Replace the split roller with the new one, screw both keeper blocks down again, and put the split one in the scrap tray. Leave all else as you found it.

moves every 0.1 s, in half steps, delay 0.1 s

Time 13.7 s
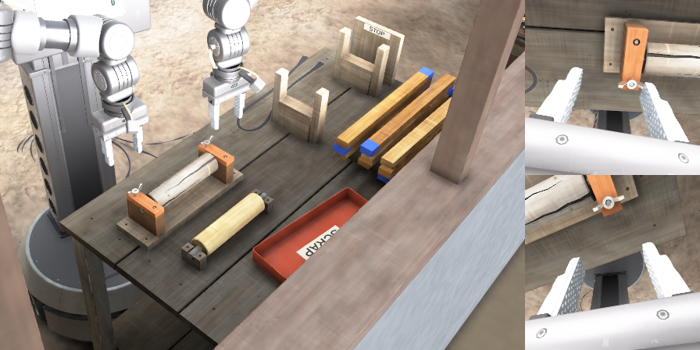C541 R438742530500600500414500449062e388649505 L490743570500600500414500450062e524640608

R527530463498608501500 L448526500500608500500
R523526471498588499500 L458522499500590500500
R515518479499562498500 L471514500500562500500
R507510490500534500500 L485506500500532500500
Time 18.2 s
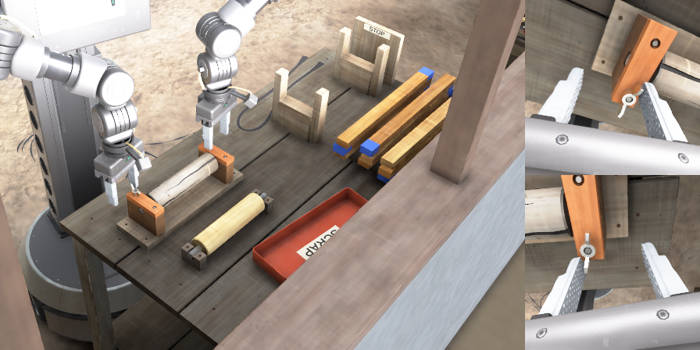C541 R435758520501600500449500414060e386655502 L489758573500600500448500414061e527654605

R488500458501508502500 L510498543499508498500
R514498453501510502500 L487500549499510498500
R539498462500510500500 L463500539500510500500
R551500482500510500500 L450500520502510501500e479494469
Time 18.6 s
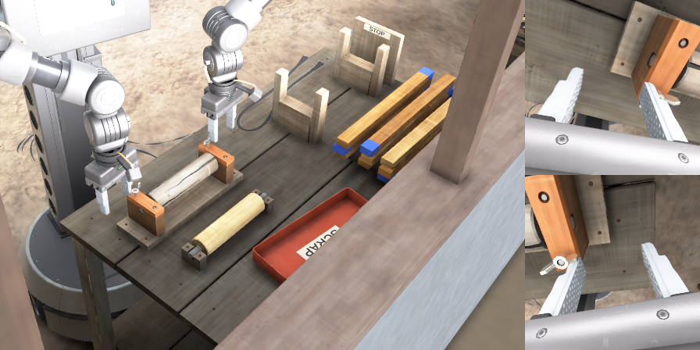C541 R436758512500600500443500417060e385656501 L487758581500600499443500418060e529654609

R548500507498510501500 L450500493502510499500
R533500530498510501500 L466498468500508500500
R509500545499510498500e515496510 L491498453500508500500
R484500554501510498500 L516498448500510500500
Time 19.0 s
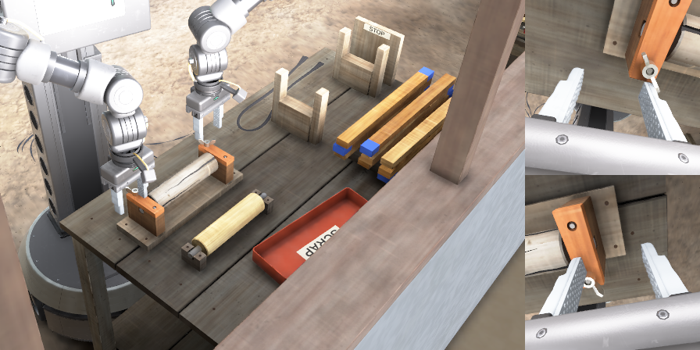C541 R443758516500600500438500422060e392656505 L481758576500600500438500421060e524653601

R461498546500508500500 L540500458500510500500
R446500530500508500500 L553500473498510501500
R448500500500508500500 L552500502498508501500
R460500476502508499500 L538498525500508500500
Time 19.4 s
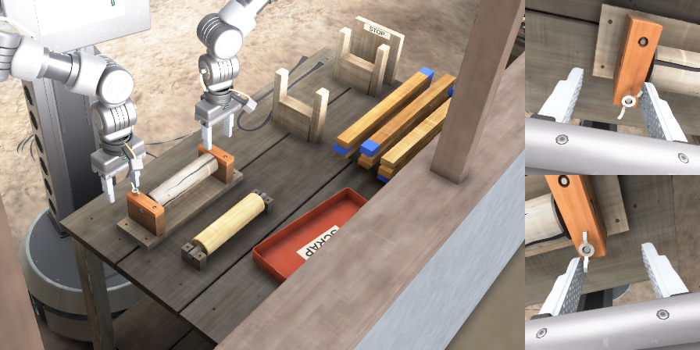C541 R434758521501600499433500426061e386655502 L490758571499600500433500426061e526654605

R484498459502510501500 L514498544499508498500
R507498450501510502500 L491500550499508498500
R534500457498510501500 L467500545500510500500e498494499
R549500474498510501500 L454500528502510499500
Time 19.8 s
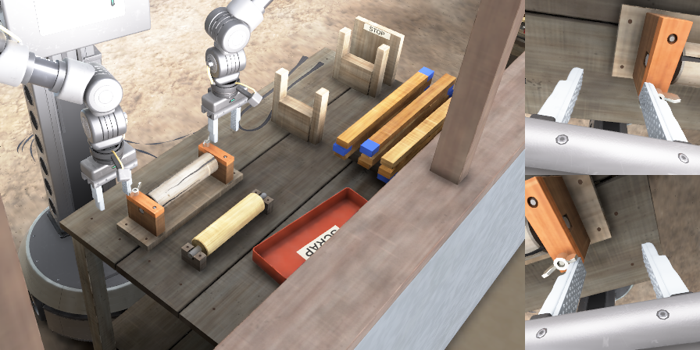C541 R435758513500600500428500430060e384656501 L489758579500600499429500430060e529653609

R548500501500508500500 L452500499502510499500
R534500526500508500500 L463500473500510500500
R511500547500510500500 L485500454501510502500
R491498557499510498500 L510498445501510502500
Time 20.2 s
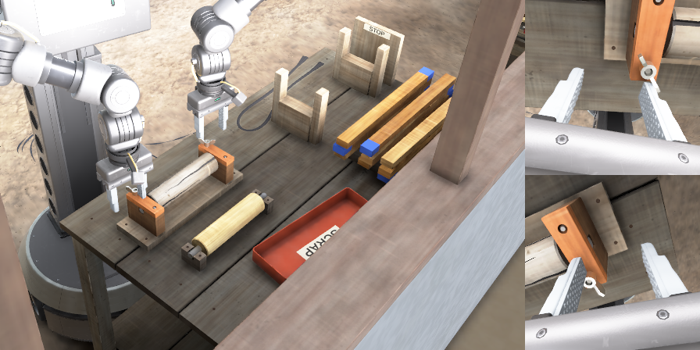C541 R441758516499600500424499435059e390658504 L482758576500600500424500435060e524653602

R468498550499508498500e488490495 L535498453500508500500
R452498536500508500500e476492488 L549498466498508501500
R448498506502508499500e464496481 L550500494498508501500
R459500480502510499500 L539500520500508500500e527506538
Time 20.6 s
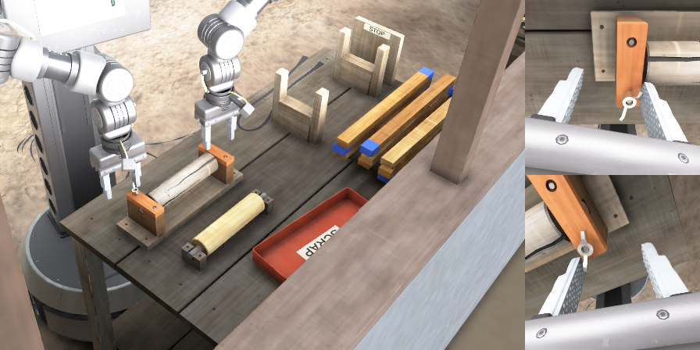C541 R434758523501600500420500440061e386656501 L490758569499600500420499440061e526653605

R480500458501510502500 L520500540499508498500e530514539
R502500449501508502500 L496500553499510498500e521514529
R529500455500508500500 L474500549499510498500
R543500469500510500500 L457500533502510499500
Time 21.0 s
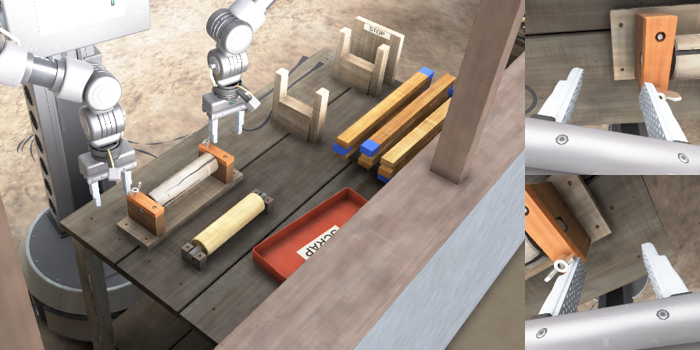C541 R433758514500600500417500445060e382657500 L491758578500600500416500445060e530655610

R545498498498510501500 L451498503502510499500
R538498523498510501500 L460500476500510500500
R519500545499510498500 L481500455501510502500
R497500557499510498500 L503500445501508502500
